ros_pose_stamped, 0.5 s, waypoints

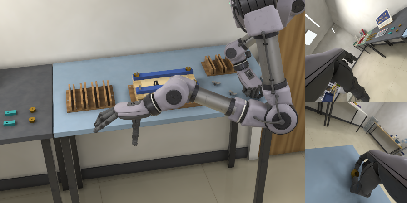R -81 -263 1, 0 0 -100, -66 76 0, 9, tips 16 28 108, 22 61 109, 5 43 69, -11 40 61, -27 37 56. L 432 342 310, 41 23 -89, -91 21 -36, 96, tips 15 12 123, 26 -105 124, 5 -106 125, -16 -106 122, -40 -102 103. Base. Camera 282 1489 1264, 3 -81 -59, -100 -1 -3
right_pose: {position: {x: -0.0809, y: -0.2626, z: 0.0008}, orientation: {x: 0.350, y: -0.937, z: 0.002, w: 0.000}}
right_gripper: {position: 0.0089}
right_thumb: {thumb_x: 0.0157, thumb_y: 0.0284, thumb_z: 0.1077}
right_index: {index_x: 0.0222, index_y: 0.0612, index_z: 0.1091}
right_middle: {middle_x: 0.0050, middle_y: 0.0435, middle_z: 0.0692}
right_ring: {ring_x: -0.0114, ring_y: 0.0401, ring_z: 0.0609}
right_little: {little_x: -0.0271, little_y: 0.0374, little_z: 0.0564}
left_pose: {position: {x: 0.4324, y: 0.3421, z: 0.3098}, orientation: {x: -0.626, y: 0.743, z: -0.046, w: 0.235}}
left_gripper: {position: 0.0960}
left_thumb: {thumb_x: 0.0150, thumb_y: 0.0120, thumb_z: 0.1231}
left_index: {index_x: 0.0259, index_y: -0.1054, index_z: 0.1244}
left_middle: {middle_x: 0.0050, middle_y: -0.1062, middle_z: 0.1253}
left_ring: {ring_x: -0.0161, ring_y: -0.1063, ring_z: 0.1217}
left_little: {little_x: -0.0397, little_y: -0.1020, little_z: 0.1032}
base: {forward: 0.0000, left: 0.0000, turn_left: 0.000}

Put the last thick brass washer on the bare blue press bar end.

right_pose: {position: {x: -0.0821, y: -0.2621, z: 0.0245}, orientation: {x: 0.350, y: -0.937, z: 0.001, w: 0.000}}
right_gripper: {position: 0.0000}
right_thumb: {thumb_x: 0.0156, thumb_y: 0.0335, thumb_z: 0.1067}
right_index: {index_x: 0.0223, index_y: 0.0579, index_z: 0.1079}
right_middle: {middle_x: 0.0050, middle_y: 0.0445, middle_z: 0.0651}
right_ring: {ring_x: -0.0114, ring_y: 0.0410, ring_z: 0.0582}
right_little: {little_x: -0.0271, little_y: 0.0384, little_z: 0.0526}
left_pose: {position: {x: 0.4322, y: 0.3421, z: 0.3098}, orientation: {x: -0.626, y: 0.743, z: -0.046, w: 0.235}}
base: {forward: 0.0002, left: 0.0000, turn_left: 0.000}
